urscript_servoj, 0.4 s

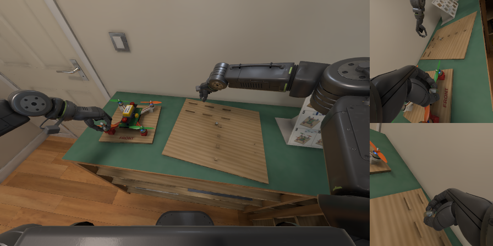R joints 104 29 -115 87 71 -48 59, 632 -93 158, 0 0 -100, 98 19 0, 10, tips 12 28 104, 20 51 105, 6 50 105, -8 36 47, -18 35 43. L joints 116 89 -118 117 106 -54 -28, 432 322 173, 0 0 -100, -64 77 0, 9, tips 13 -29 105, 20 -50 105, 5 -50 105, -8 -36 47, -18 -35 43. Torso joints 756. Base. Head 0 50. Camera 133 1 562, 64 0 -77, 0 -100 0
servoj([1.8194, 0.5045, -2.0064, 1.5243, 1.2382, -0.8464, 1.0341]) # right
rq_move(225) # right
set_thumb([0.012, 0.028, 0.104]) # right
set_index([0.020, 0.051, 0.105]) # right
set_middle([0.006, 0.050, 0.105]) # right
set_ring([-0.008, 0.036, 0.047]) # right
set_little([-0.018, 0.035, 0.043]) # right
servoj([2.0325, 1.5491, -2.0575, 2.0466, 1.8466, -0.9482, -0.4807]) # left
rq_move(227) # left
set_thumb([0.013, -0.029, 0.105]) # left
set_index([0.020, -0.050, 0.105]) # left
set_middle([0.005, -0.050, 0.105]) # left
set_ring([-0.008, -0.036, 0.047]) # left
set_little([-0.018, -0.035, 0.043]) # left
set_torso([0.756])
set_base([0.000, 0.000, 0.0000])
set_head([0.0015, 0.8708])

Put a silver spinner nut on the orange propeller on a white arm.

servoj([1.8210, 0.5159, -2.0074, 1.5332, 1.2354, -0.8425, 1.0340]) # right
rq_move(255) # right
set_thumb([0.013, 0.035, 0.102]) # right
set_index([0.019, 0.047, 0.103]) # right
set_middle([0.006, 0.047, 0.103]) # right
servoj([2.0348, 1.5483, -2.0553, 2.0589, 1.8366, -0.9489, -0.4643]) # left
rq_move(255) # left
set_thumb([0.014, -0.036, 0.102]) # left
set_index([0.019, -0.046, 0.104]) # left
set_middle([0.005, -0.047, 0.103]) # left
set_ring([-0.009, -0.035, 0.047]) # left
set_base([0.019, 0.068, 0.1817])
